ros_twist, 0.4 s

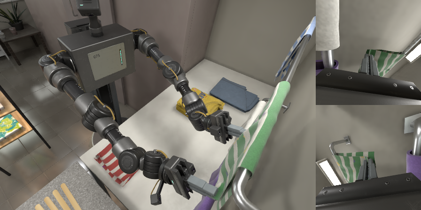R 921 -171 1227, 85 12 52, 51 7 -86, 4. L 894 61 1215, 85 -9 52, -52 5 86, 2. Base. Camera 919 -364 1649, -50 49 -72, 67 74 4

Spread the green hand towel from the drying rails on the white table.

right_twist: {linear: {x: 0.001, y: 0.001, z: 0.000}, angular: {x: 0.00, y: 0.00, z: 0.00}}
right_gripper: {position: 0.000}
left_twist: {linear: {x: 0.000, y: 0.000, z: 0.000}, angular: {x: 0.00, y: 0.00, z: 0.00}}
left_gripper: {position: 0.000}
cmd_vel: {linear: {x: 0.000, y: 0.000}, angular: {z: 0.000}}
